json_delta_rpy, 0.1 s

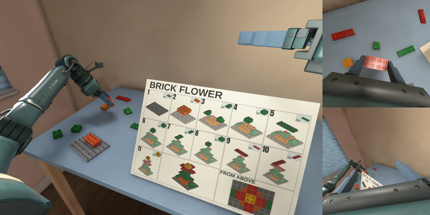R 471 -18 393, 59 80 -7, 80 -60 -6, 110. L 565 506 101, 44 -34 -83, -61 -79 0, 62. Base. Head 24 31. Camera 111 37 428, 78 35 -52, 41 -91 0

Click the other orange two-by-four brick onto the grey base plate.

{"left": {"grip": 0.48}, "base": {"forward": 0.5, "left": -17.5, "turn_left": 1.8}}
